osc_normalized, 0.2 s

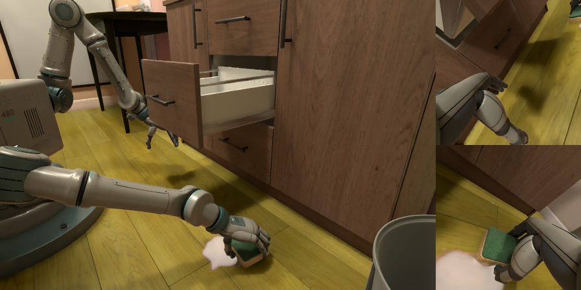R 764 -108 21, 14 4 -99, 95 27 14, 67, tips 15 8 122, 21 90 123, 4 91 123, -13 90 120, -27 88 105. L 416 311 146, -1 0 -100, -98 -21 1, 93, tips 15 10 122, 21 -103 119, 4 -105 123, -13 -106 119, -28 -102 98. Camera 751 -608 533, -10 92 -38, 99 10 -3

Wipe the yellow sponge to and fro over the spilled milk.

[0.000, 0.000, 0.000, 0.000, 0.000, 0.000, -0.63, -0.002, -0.017, -0.008, 0.000, 0.000, 0.004, 0.000, 0.000, 0.000, 0.000, -0.007, 0.000, -0.008, 0.007, 0.000, 0.000, 0.000, 0.000, 0.000, 0.000, 0.000, -1.00, 0.000, 0.000, 0.000, 0.000, 0.000, 0.000, 0.000, 0.000, 0.000, 0.000, 0.000, 0.000, 0.000, 0.000, 0.000]
